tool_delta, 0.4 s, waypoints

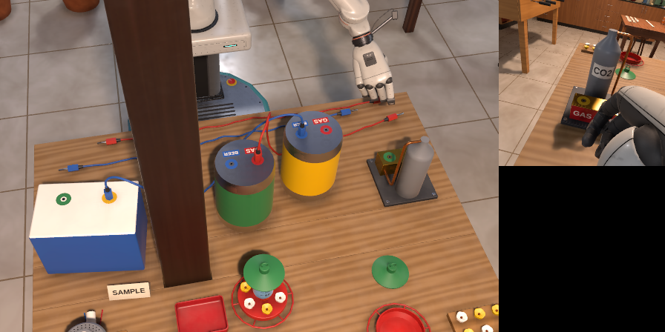R 462 1435 1387, 41 91 2, 7 0 -100, 18, tips 25 39 154, 24 94 156, 9 61 105, -14 57 94, -30 55 84. Base. Camera 1563, 1 79 61, 100 -1 0

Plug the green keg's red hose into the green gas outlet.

R472500604503500495499t500500500i500500500m499500500r500500501l501500500 B500500500
